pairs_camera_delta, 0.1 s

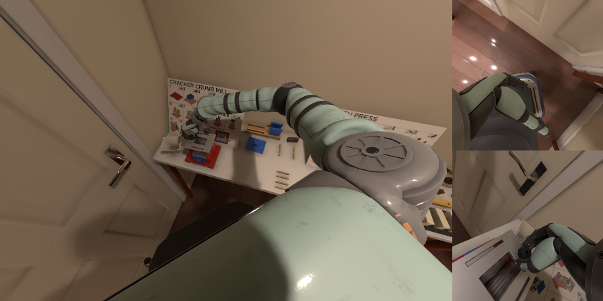R -165 -63 716, 2 54 84, -100 -2 3, 28, tips 13 19 104, 18 59 105, 3 60 106. L -261 526 784, 34 -39 85, 25 -84 -49, 81, tips 13 10 103, 18 -89 104, 3 -90 105. Base. Head -29 57. Camera 1562, 0 -54 -84

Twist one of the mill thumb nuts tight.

R: position x=-1 y=-1 z=-1 rotation rx=-0.6 ry=-12.8 rz=-19.1 grip=-1 thumb thumb_x=+0 thumb_y=+0 thumb_z=+0 index index_x=+0 index_y=+0 index_z=+0 middle middle_x=+0 middle_y=-3 middle_z=-1 | L: position x=+0 y=+0 z=+0 rotation rx=+0.1 ry=+0.0 rz=+0.0 thumb thumb_x=+0 thumb_y=+0 thumb_z=+0 | base forward=+0 left=+0 turn_left=+0.0
